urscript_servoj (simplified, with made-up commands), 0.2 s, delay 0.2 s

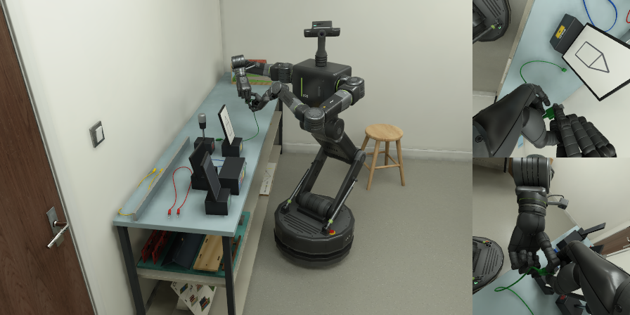R joints 84 83 -57 128 112 -76 -9, 320 -260 273, -6 -2 -100, 53 85 -5, 0, tips 12 37 122, 17 55 125, 6 45 63, -10 43 56, -22 42 51. L joints 79 1 -80 114 -129 55 42, 306 -271 270, 21 -98 7, 7 8 99, 19, tips 17 -23 106, 17 -71 107, 6 -44 74, -10 -40 66, -21 -39 60. Torso joints 287. Base. Camera 1840 1257 1078, -60 -64 -47, -71 70 -5
right: servoj([1.4628, 1.4431, -1.0014, 2.2332, 1.9586, -1.3292, -0.1613])
right: rq_move(255)
right: set_thumb([0.012, 0.037, 0.122])
right: set_index([0.017, 0.055, 0.125])
right: set_middle([0.006, 0.045, 0.063])
right: set_ring([-0.010, 0.043, 0.056])
right: set_little([-0.022, 0.042, 0.051])
left: servoj([1.3794, 0.0171, -1.4012, 1.9871, -2.2552, 0.9519, 0.7257])
left: rq_move(205)
left: set_thumb([0.017, -0.023, 0.106])
left: set_index([0.017, -0.071, 0.107])
left: set_middle([0.006, -0.044, 0.074])
left: set_ring([-0.010, -0.040, 0.066])
left: set_little([-0.021, -0.039, 0.060])
set_torso([0.287])
set_base([0.000, 0.000, 0.0000])

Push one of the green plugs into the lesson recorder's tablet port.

right: servoj([1.4622, 1.4446, -1.0019, 2.2370, 1.9582, -1.3273, -0.1594])
right: rq_move(253)
right: set_thumb([0.024, 0.064, 0.111])
right: set_index([0.021, 0.028, 0.110])
right: set_little([-0.021, 0.042, 0.051])
left: servoj([1.3813, 0.0143, -1.4000, 1.9833, -2.2540, 0.9527, 0.7257])
left: rq_move(206)
left: set_thumb([0.017, -0.024, 0.106])
left: set_middle([0.006, -0.043, 0.075])
left: set_ring([-0.010, -0.041, 0.066])
set_base([0.000, 0.000, 0.0001])
